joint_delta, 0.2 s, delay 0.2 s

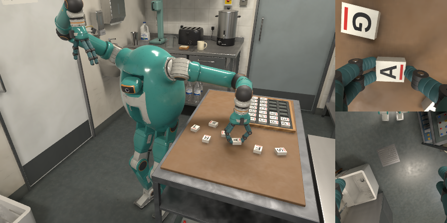R joints 124 43 -59 83 120 -115 -11, 370 -40 387, 0 0 -100, 0 100 0, 126, tips 0 -75 146, 12 74 147, -12 74 147. L joints -50 52 64 115 -100 102 106, 63 614 34, 1 -1 -100, -59 81 -1, 36, tips 0 26 145, 12 -27 146, -12 -27 147. Torso joints 483. Base. Camera 979 947 679, -68 -56 -47, -62 78 -2

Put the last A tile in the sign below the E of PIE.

L496504513501509508502485t500492498i500507499m500508498
